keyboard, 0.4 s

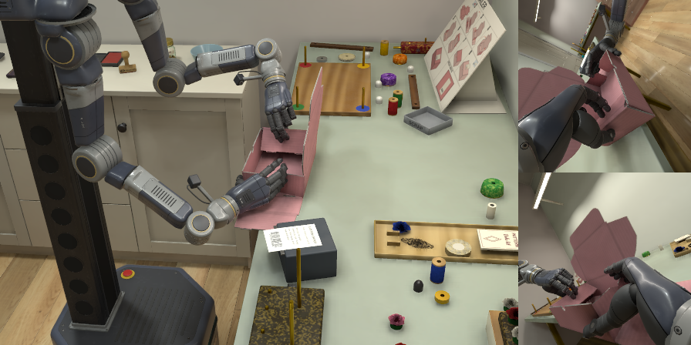R -34 917 1444, 28 12 95, 86 -47 -19, 96, tips 18 -18 120, 21 101 126, 5 102 126, -7 99 121, -27 97 106. L 28 916 1627, 33 92 -22, 17 17 97, 30, tips 13 -22 125, 24 -69 126, 6 -65 126, -10 -40 66, -21 -39 60. Base. Camera 978, -2 54 84, 100 4 0

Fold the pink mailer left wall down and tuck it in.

L> a2 f16 w3 i16 l3 x14 thumb 1 -8 -2 index 0 7 -2 middle 0 0 -2 ring 0 0 -3 little -1 0 -1
